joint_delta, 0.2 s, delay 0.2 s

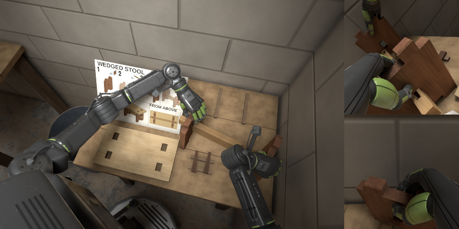R joints 71 36 -78 96 24 -100 145, 612 -240 205, 58 7 -81, 16 -99 3, 18, tips 18 35 123, 24 69 124, 5 68 123, -12 81 122, -28 83 109. L joints 62 19 -44 52 94 -86 -74, 568 88 156, -5 -20 -98, 7 98 -21, 16, tips 24 -41 121, 22 -75 126, 4 -69 124, -12 -81 122, -27 -83 109. Torso joints 475. Base. Camera 203 -159 1036, 33 32 -89, 67 -74 -2

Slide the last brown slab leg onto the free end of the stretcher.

R499498499498499500501485t502528487i499487496m500488495r500501500l500500500 L494502513481516492462485t496478489i500509499m501513495r500500500l500500500 B500500500
